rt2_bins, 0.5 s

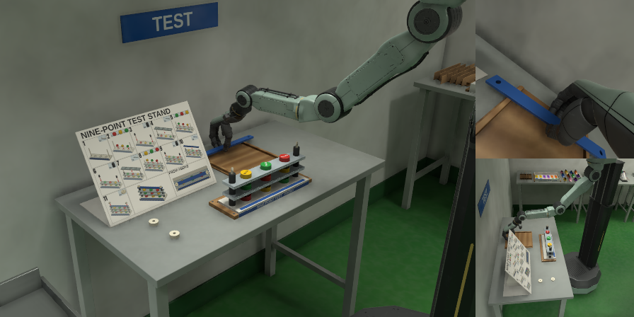R 792 -195 26, 0 0 -100, 91 -41 0, 20, tips 19 37 148, 30 76 150, 8 77 149, -13 48 72. Base. Camera 25 1521 863, 34 -84 -43, -93 -38 0

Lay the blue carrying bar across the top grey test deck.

0 100 139 164 128 128 128 244 128 128 128 128 128 128 128 128 128 128 129 125 128 128 128
